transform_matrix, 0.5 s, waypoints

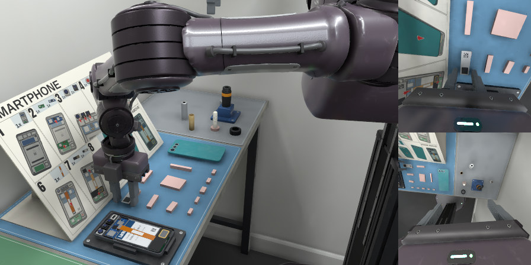R 365 -277 379, 0 0 -100, 0 -100 0, 110. L 510 123 20, 0 0 -100, -99 16 0, 33. Base. Camera 234 730 548, 15 -86 -48, -99 -17 -1
right matrix: 1.000 -0.001 -0.002 0.365 -0.001 -1.000 0.002 -0.277 -0.002 -0.002 -1.000 0.379; gripper: 0.110
left matrix: -0.160 -0.987 0.002 0.510 -0.987 0.160 0.002 0.123 -0.002 -0.001 -1.000 0.020; gripper: 0.033
base: 0.000 0.000 0.000

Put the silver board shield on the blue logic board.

right matrix: 1.000 -0.001 -0.004 0.365 -0.001 -1.000 0.001 -0.277 -0.004 -0.001 -1.000 0.379
left matrix: -0.160 -0.987 0.000 0.510 -0.987 0.160 0.003 0.123 -0.003 0.000 -1.000 0.020; gripper: 0.018
